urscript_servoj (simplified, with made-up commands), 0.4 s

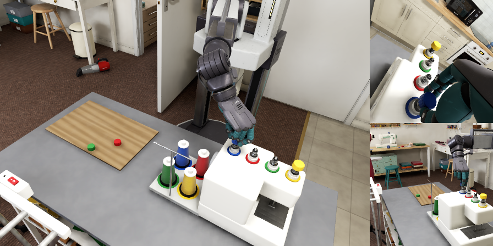R joints -23 94 163 32 -74 -62, 641 368 275, 0 0 -100, 15 99 0, 22, tips 14 28 122, 24 65 123, 6 65 122, -8 30 73, -17 31 64. Torso joints 694. Base. Camera 1201 523 798, -65 -39 -65, -56 82 6
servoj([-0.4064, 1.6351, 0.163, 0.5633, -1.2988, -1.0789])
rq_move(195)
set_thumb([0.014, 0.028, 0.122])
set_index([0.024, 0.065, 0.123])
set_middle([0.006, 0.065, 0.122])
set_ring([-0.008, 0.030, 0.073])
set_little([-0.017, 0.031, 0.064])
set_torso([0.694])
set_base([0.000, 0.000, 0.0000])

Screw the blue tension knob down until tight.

servoj([-0.5254, 1.6416, 0.105, 0.0316, -0.9885, -0.0504])
rq_move(235)
set_thumb([0.017, 0.040, 0.119])
set_index([0.023, 0.056, 0.121])
set_middle([0.006, 0.061, 0.121])
set_ring([-0.008, 0.028, 0.067])
set_little([-0.016, 0.030, 0.059])
set_base([0.000, 0.000, -0.0002])
